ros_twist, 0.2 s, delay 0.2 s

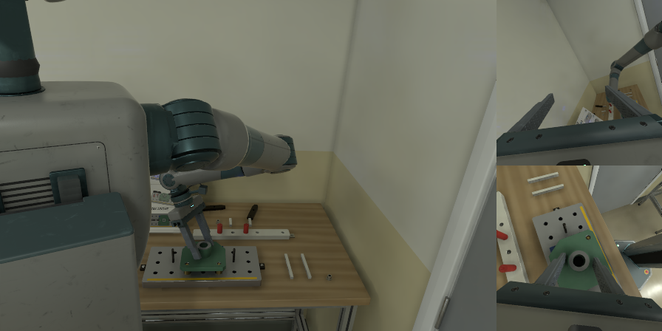R 395 -395 79, -35 -26 -90, -60 80 0, 68. L 597 50 615, 4 -100 -7, -94 -1 -35, 128. Base. Camera -497 -53 805, 80 -44 -41, -46 -89 6

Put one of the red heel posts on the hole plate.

right_twist: {linear: {x: 0.064, y: -0.138, z: 0.113}, angular: {x: -0.06, y: 0.09, z: 0.92}}
right_gripper: {position: 0.059}
left_twist: {linear: {x: 0.000, y: 0.000, z: 0.000}, angular: {x: 0.00, y: 0.00, z: 0.00}}
left_gripper: {position: 0.128}
cmd_vel: {linear: {x: 0.000, y: 0.000}, angular: {z: 0.00}}
